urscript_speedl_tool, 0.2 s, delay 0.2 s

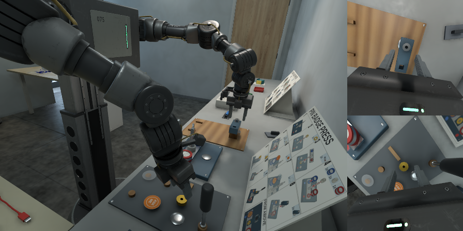R 33 379 392, 26 94 20, 60 0 -80, 49. L 326 342 833, 12 96 24, 89 0 -45, 54. Base. Camera 451, 1 38 92, 100 -3 0

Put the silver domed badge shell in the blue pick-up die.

speedl(in_tool([-0.031, 0.018, 0.047, -0.01, 0.00, 0.04]), a=5) # right
rq_move(142) # right
speedl(in_tool([0.000, 0.000, 0.000, 0.00, 0.00, 0.00]), a=5) # left
rq_move(131) # left
set_base([0.000, 0.000, 0.00])
